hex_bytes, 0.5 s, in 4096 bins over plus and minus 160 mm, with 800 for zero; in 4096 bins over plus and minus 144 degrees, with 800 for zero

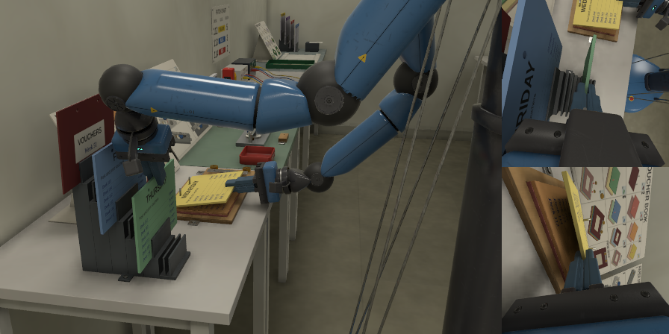R -51 484 1203, -97 17 18, -17 -98 3, 4. L -180 345 907, 9 86 51, 98 0 -18, 4. Base. Camera 533, 0 34 94, 100 0 0

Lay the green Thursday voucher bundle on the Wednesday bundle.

7FF805805800800800B28800800800800800800FFF800800800
